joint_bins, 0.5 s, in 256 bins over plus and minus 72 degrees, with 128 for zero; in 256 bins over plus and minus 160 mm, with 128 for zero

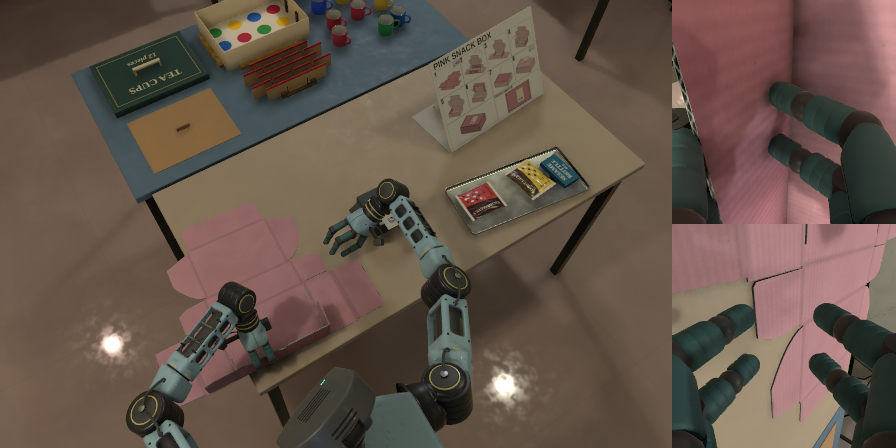R joints 66 38 -54 42 113 -91 -92, 590 -253 833, -1 77 -63, 0 63 77, 34, tips 19 -25 131, 19 26 131, -19 25 131, -19 -25 131. L joints 70 21 -77 85 92 -104 -115, 406 52 790, -40 0 -92, 92 0 -40, 0, tips 19 -2 128, 19 -16 129, -19 -17 129, -19 -3 125. Torso joints 582. Base. Camera -121 79 2224, 47 -22 -85, -46 -89 -2

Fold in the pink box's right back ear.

125 121 128 124 125 134 127 78 128 128 128 128 128 128 128 128 128 128 128 128 127 134 133 133 132 130 125 0 128 128 128 128 128 128 128 128 128 128 128 128 128 128 128 128
